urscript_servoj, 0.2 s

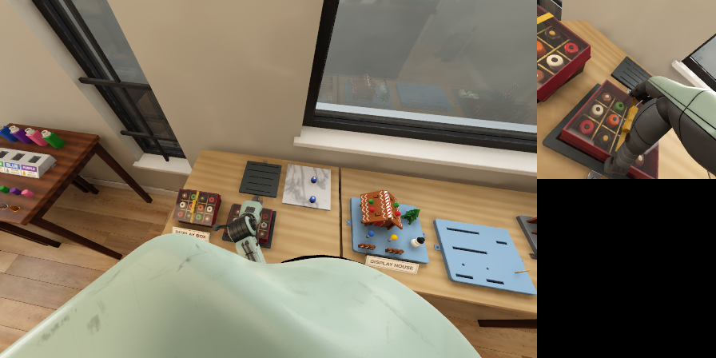R joints -68 -12 114 -20 -70 35, 283 361 59, 0 2 -100, 83 56 1, 115, tips 19 -21 143, 28 131 146, 5 130 147, -15 129 144. Torso joints 747. Base. Head 44 56. Camera 81 49 915, 40 39 -83, 69 -72 0
servoj([-1.1787, -0.2097, 1.9816, -0.3533, -1.2155, 0.6147])
rq_move(0)
set_thumb([0.019, -0.021, 0.143])
set_index([0.028, 0.131, 0.146])
set_middle([0.005, 0.130, 0.147])
set_ring([-0.015, 0.129, 0.144])
set_torso([0.747])
set_base([0.000, 0.000, 0.0000])
set_head([0.7671, 0.9789])

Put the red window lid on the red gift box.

servoj([-1.1728, -0.2130, 1.9470, -0.3485, -1.1768, 0.6255])
set_thumb([0.017, -0.016, 0.144])
set_index([0.027, 0.125, 0.148])
set_middle([0.005, 0.127, 0.148])
set_ring([-0.014, 0.127, 0.145])
set_base([0.000, 0.000, 0.0002])
set_head([0.7643, 0.9790])
